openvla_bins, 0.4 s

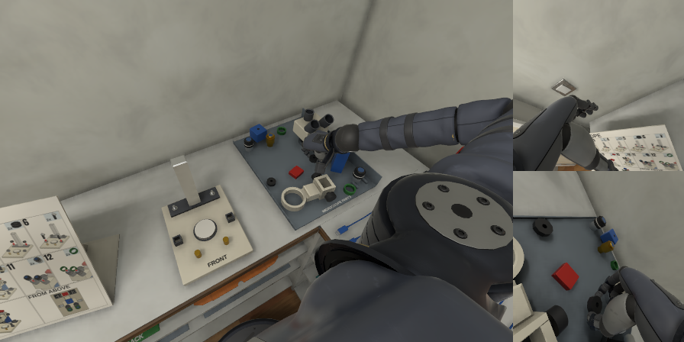R 198 -46 803, 23 41 88, -72 -53 44, 14, tips 15 27 124, 16 67 125, 7 44 64, -10 41 57, -22 41 52. L -475 -7 268, 0 64 77, 65 59 -49, 96, tips 15 12 123, 21 -106 124, 4 -106 125, -13 -107 122, -28 -104 102. Base. Head -40 50. Camera 645, 0 -64 -77

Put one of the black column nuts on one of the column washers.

127 128 127 128 128 128 0 128 128 128 128 128 128 128 129 127 128 130 127 128 129 127 128 128 128 128 128 128 255 128 128 128 128 128 128 128 128 128 128 128 128 128 128 128 128 128 128 128 128
